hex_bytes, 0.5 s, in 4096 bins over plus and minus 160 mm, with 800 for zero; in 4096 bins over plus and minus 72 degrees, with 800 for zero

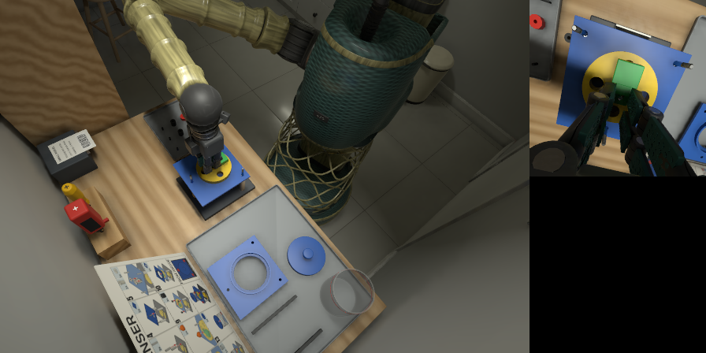R -88 721 420, 0 100 -1, 62 -1 -78, 17. Camera 879, 8 88 47, 100 -9 0

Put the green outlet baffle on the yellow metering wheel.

7FB7F581E800800800EB3
